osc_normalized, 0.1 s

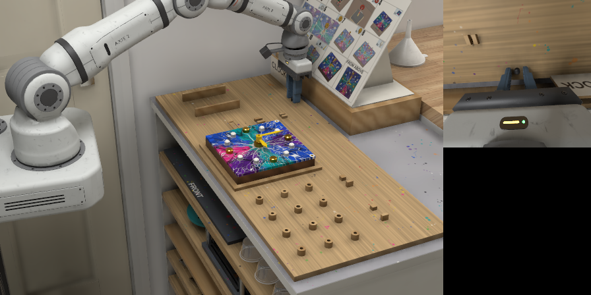R 733 260 28, -1 0 -100, -16 99 0, 25. Base. Camera 115 -1494 952, 20 84 -51, 97 -24 -2

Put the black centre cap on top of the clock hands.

[0.000, 0.000, 0.000, 0.000, 0.000, 0.000, 0.98, 0.000, 0.000, 0.000]
